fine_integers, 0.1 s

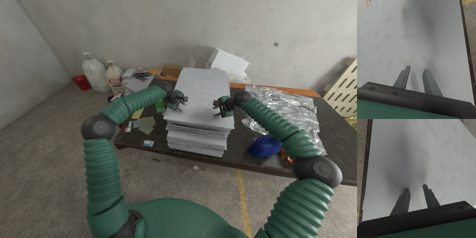R 705 -110 405, 53 23 -82, 75 33 58, 36. L 706 115 405, 53 -23 -82, -75 33 -58, 36. Base. Camera 111 16 938, 66 14 -74, 20 -98 0
70531,-11007,40450,14840,22735,7232,3564,70566,11490,40451,-14784,22795,-7211,3563,0,0,0

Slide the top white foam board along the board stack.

70190,-11024,40874,14853,22782,7217,3583,70206,11569,40877,-14799,22835,-7196,3583,-2,0,0
